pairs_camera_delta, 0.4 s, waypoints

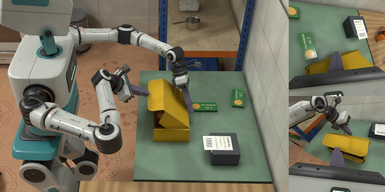R 5 -12 1639, 66 20 73, 30 82 -49, 0. L 207 63 1697, 28 94 21, -16 26 -95, 0. Base. Camera 2083, -1 -76 -66

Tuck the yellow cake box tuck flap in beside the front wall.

R: position x=+31 y=+33 z=+26 rotation rx=-0.3 ry=-5.8 rz=+7.3 | L: position x=+0 y=+1 z=+1 rotation rx=+0.1 ry=-0.1 rz=+0.2
